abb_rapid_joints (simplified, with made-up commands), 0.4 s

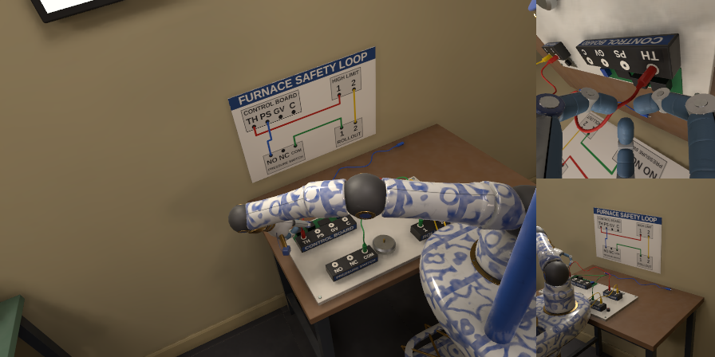R joints -67 70 -21 49 -16 91 13, 451 372 112, 25 -66 -71, 75 59 -29, 20, tips 0 -18 132, 15 9 133, -16 9 133. Torso joints 530. Base. Camera -289 593 947, 76 -16 -63, -35 -92 -19
MoveAbsJ [-67.0,69.5,-21.3,48.7,-16.2,90.6,13.4], v10, fine, tool0;
g_MoveTo 19.9;
Set_thumb [0.0,-18.2,132.5];
Set_index [15.2,8.9,132.8];
Set_middle [-15.6,9.1,132.7];
Set_torso [530.1];
Set_base [0.0,0.0,0.0];

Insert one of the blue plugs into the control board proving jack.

MoveAbsJ [-65.5,53.7,-25.1,66.1,-19.5,84.5,1.5], v300, fine, tool0;
g_MoveTo 34.1;
Set_thumb [0.0,-24.8,132.6];
Set_index [21.5,12.5,132.9];
Set_middle [-21.5,12.7,132.7];
